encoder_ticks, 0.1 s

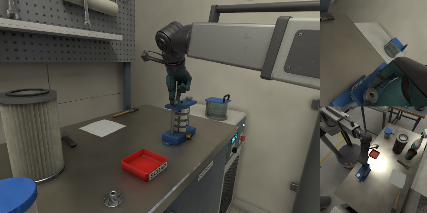R joints 8 97 158 -32 -79 61, 728 -184 167, -2 1 -100, 37 -93 -1, 20, tips 15 30 122, 24 65 123, 6 66 122, -8 28 65, -17 31 57. Torso joints 695. Base. Camera 330 341 319, 64 -72 -26, -74 -67 4
2139,3148,158,1684,1145,2747,20,15,30,122,24,65,123,6,66,122,-8,28,65,-17,31,57,695,0,0,2048

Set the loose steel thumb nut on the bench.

2184,3152,123,1840,1306,2414,5,16,42,118,23,59,121,6,60,120,-8,28,64,-16,31,58,694,0,0,2048
